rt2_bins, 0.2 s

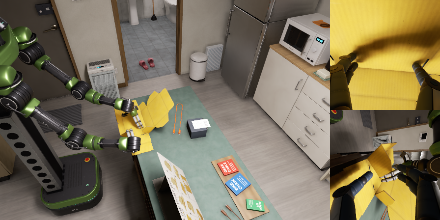R 592 -252 919, -7 94 -34, -2 34 94, 55, tips 0 -36 146, 12 35 147, -12 35 146. L 675 -66 859, 30 -2 -95, -4 100 -3, 123, tips 0 71 145, 12 -70 146, -12 -69 147. Base. Camera 598 -1238 2064, 17 70 -69, 97 -25 -2

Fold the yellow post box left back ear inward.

0 128 128 128 128 128 128 144 128 128 128 128 128 128 128 128 128 128 128 128 128 128 128 37 128 128 128 128 128 128 128 128 128 128 128 128
